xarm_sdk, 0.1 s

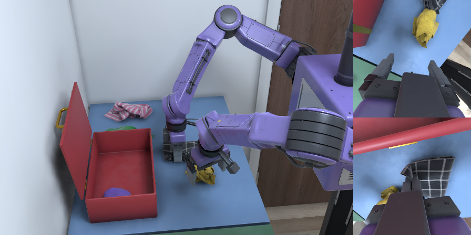R 498 -157 18, 0 5 -100, 3 -100 -5, 7. L 423 29 110, 1 -26 -97, -91 -39 10, 94. Base. Camera 560 856 890, -5 -82 -57, -100 7 -2
right.set_servo_cartesian([497.8, -157.5, 17.8, -177.0, 0.0, 1.6])
right.set_gripper_position(63)
left.set_servo_cartesian([422.5, 28.9, 109.8, 174.3, -13.9, -65.4])
left.set_gripper_position(850)
base.move(0.0, 0.0, 0.0)

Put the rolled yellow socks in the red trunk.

right.set_servo_cartesian([497.9, -159.1, 19.5, -169.5, -0.3, 1.6])
right.set_gripper_position(45)
left.set_servo_cartesian([422.4, 11.6, 104.7, 174.8, -13.0, -66.6])
base.move(-0.1, 0.0, 0.0)
